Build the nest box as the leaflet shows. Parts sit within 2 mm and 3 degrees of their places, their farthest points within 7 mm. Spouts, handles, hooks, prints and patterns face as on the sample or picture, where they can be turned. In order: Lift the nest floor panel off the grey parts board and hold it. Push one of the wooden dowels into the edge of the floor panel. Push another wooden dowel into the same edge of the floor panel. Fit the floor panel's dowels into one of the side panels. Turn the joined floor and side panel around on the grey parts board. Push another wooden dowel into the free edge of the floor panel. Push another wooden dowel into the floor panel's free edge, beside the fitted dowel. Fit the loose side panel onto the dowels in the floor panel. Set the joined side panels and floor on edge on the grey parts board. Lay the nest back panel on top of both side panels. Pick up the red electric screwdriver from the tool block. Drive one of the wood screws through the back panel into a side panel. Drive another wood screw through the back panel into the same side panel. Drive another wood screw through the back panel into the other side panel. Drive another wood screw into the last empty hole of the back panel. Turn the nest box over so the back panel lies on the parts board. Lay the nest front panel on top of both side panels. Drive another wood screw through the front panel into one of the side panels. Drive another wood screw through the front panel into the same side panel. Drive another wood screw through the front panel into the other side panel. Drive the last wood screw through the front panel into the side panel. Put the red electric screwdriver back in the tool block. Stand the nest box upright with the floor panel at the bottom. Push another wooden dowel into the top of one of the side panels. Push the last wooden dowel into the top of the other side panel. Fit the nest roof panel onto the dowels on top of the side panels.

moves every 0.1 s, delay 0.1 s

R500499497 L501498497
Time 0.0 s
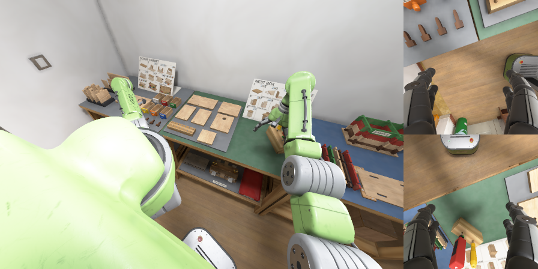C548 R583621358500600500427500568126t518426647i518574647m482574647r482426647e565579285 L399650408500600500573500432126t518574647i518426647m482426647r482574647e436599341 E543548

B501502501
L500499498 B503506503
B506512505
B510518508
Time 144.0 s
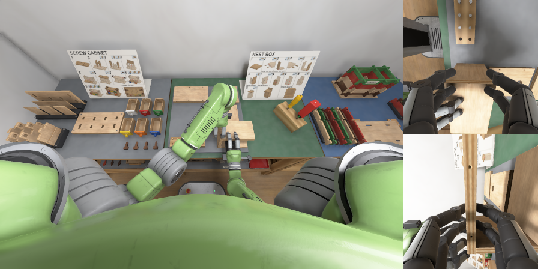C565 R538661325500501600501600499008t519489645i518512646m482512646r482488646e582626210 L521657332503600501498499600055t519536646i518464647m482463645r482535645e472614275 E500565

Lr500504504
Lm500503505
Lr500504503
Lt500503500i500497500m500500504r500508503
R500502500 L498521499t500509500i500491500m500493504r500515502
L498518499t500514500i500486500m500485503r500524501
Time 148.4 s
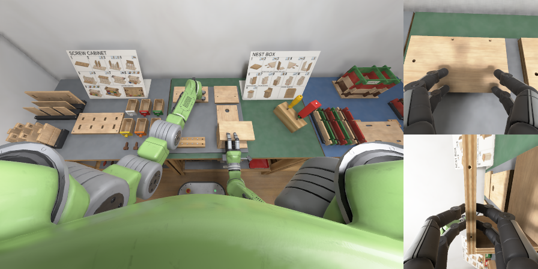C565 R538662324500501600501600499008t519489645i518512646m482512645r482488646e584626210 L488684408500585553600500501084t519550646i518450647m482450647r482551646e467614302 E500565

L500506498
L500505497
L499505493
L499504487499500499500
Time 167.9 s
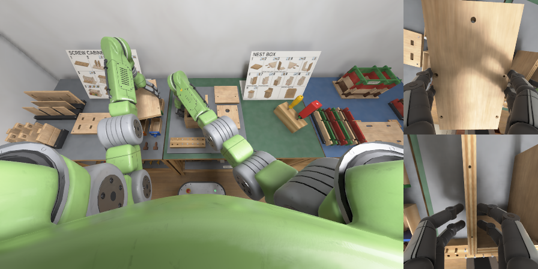C565 R476674366503600502600497501029t519477646i518522646m482522646r482478646e516605299 L424642369501600500596499527126t519575646i518426646m482425645r482574646e441592294 E500565

Li501575497m501575497r501426497
Rm500507500
Li501575497m501575497r501427498
Li501575497m501575497r501427498
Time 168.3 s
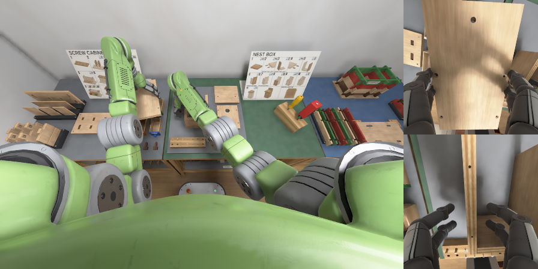C565 R476674366503600502600497501059t519462647i518538646m482538646r482463646e516605299 L424642369501600500596499527126t519575646i518426646m482425645r482574646e441592294 E500565

Li501575497m501575497r501427498
Li501575497m501575497r501426497
hold
Li501575497m501575497r501427498
R501497499 Li501575497m501576497r501427498
R501491499 Li501575497m501575497r501427498
R501484498 Li501575497m501575497r501426497
R502475497500501500500
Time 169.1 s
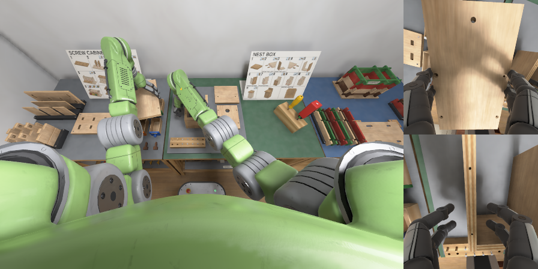C565 R476671366503600502600497501060t519462647i518538646m482538646r482463646e516605299 L424642369501600500596499527126t519575646i518426646m482425645r482575646e441592294 E500565

R506469497500503501500 Li501575497m501576497r501427498
R516468496499508501500 Li501575497m501576497r501427498
R526470495498513501500 Li501575497m501576497r501427498
R538477496499518501500 Li501575497m501575497r501427498
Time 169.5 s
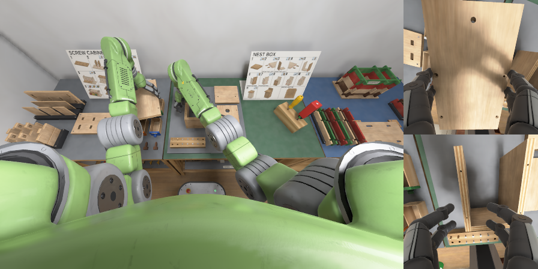C565 R481659365502600501600498493060t519462647i518538646m482538646r482462646e519602298 L424642369501600500596499527126t519575646i518426646m482425645r482575646e441592294 E500565

R547485496499521501500 Li501575497m501576497r501427497
R551489496499522500500 L501498499500500501500i501575497m501576497r501426497
R551490497499523500500 Li501575497m501576497r501427498
R551491497499522500500
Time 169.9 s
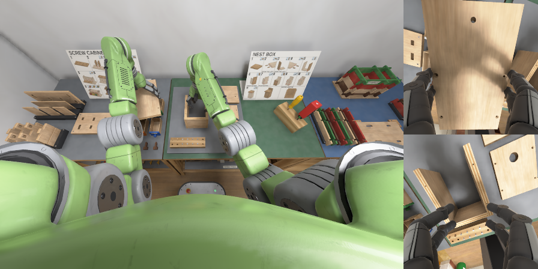C565 R500652364500600500593500463060t519462647i518538646m482538646r482462646e529603294 L424642369500600500596500527126t519575646i518426646m482425645r482574646e441592294 E500565

R551492497500522499500
R552492497500522499500 Li501575497m501576497r501427498
R552491497499523499500 L503497499i501575497m501576497r501427498
R552491497499523499500 L510498500500501500500i501575497m501576497r501427497
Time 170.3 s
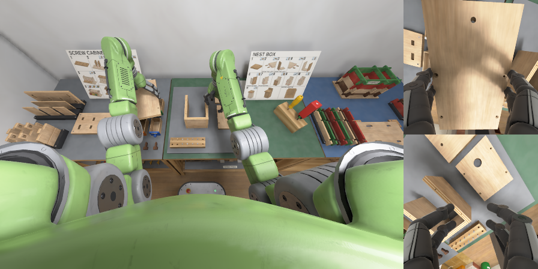C565 R522648363500600500575500434060t519462647i518538646m482538646r482462646e539604290 L424642369500600500596500527126t519575646i518426646m482425645r482575646e441592294 E500565

R551492497499522499500 L519500502500502500500
R551492497500522500500 L531501504500503500500
R551491497500522500500 L542502506501505500500
R551491497499522499500 L549503508501506500500
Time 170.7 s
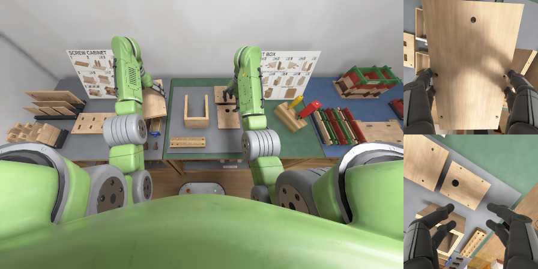C565 R543645362500600500549500413060t519462647i518538646m482538646r482462646e547603288 L434643371500600500597500524126t519575646i518426646m482425645r482575646e444593295 E500565

R551490497500522499500 L551503508501506500500
R550491497500521499500e518491502 L552503509501505500500
R550491496500521499500 L552504509501505499500
R549490497500522500500 L551505509501506499500
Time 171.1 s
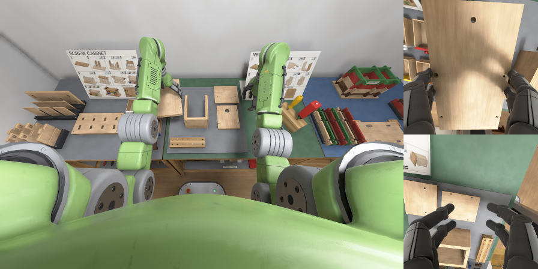C565 R565642362500600500518500402060t519462647i518538646m482538646r482462646e554602288 L456646375500600501599500515126t519575646i518426646m482425645r482575646e452595298 E500565

R549491496500522500500 L551507508501506500500
R550490497500522499500 L551506508501506500500
R549491497500522499500 L548507508501505499500
R549491497500521499500 L542508507501504499500
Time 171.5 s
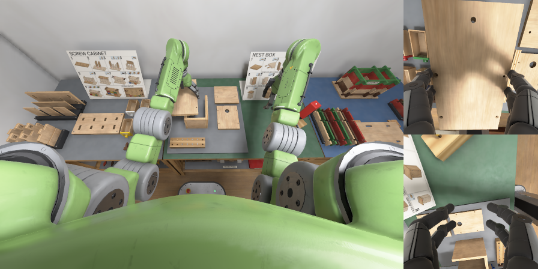C565 R587638361500600499484499401060t519462647i518538646m482538646r482462646e563599290 L478650380500600501600500506126t519575646i518426646m482425645r482575646e461595303 E500565

R549490496500521499500 L533510505501504499500
R548489496500522499500 L520511503
R547490496500522500500 L509513501
R547490496500522499500 L502513499
